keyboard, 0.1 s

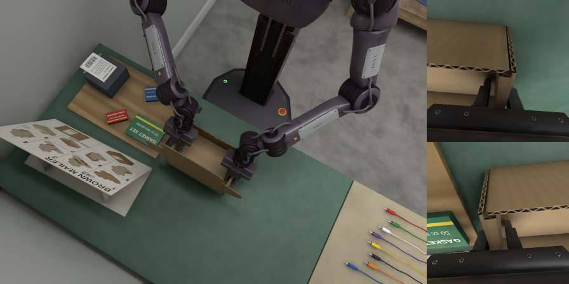R -98 1154 341, -21 92 -35, 86 0 -51, 24. L 101 1154 224, -21 91 -35, 86 0 -51, 24. Base. Camera 1974, 3 95 30, 100 -3 0

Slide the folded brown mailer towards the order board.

-
